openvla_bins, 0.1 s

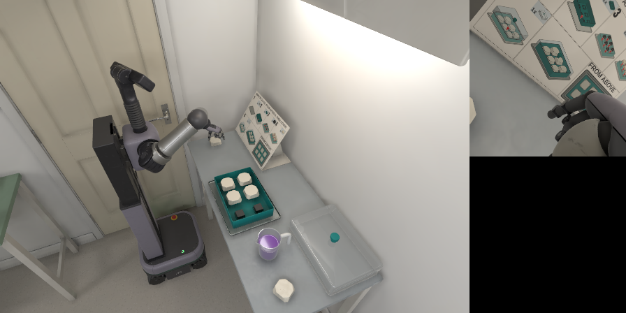R -108 -108 1584, 3 74 67, 100 -5 1, 52, tips 12 -5 105, 13 84 105, 6 36 62, -8 34 56. Base. Camera 1099, -3 -73 -68

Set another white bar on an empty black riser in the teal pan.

124 119 141 127 119 119 165 128 128 128 128 128 128 128 128 128 128 128 128 128 128 128
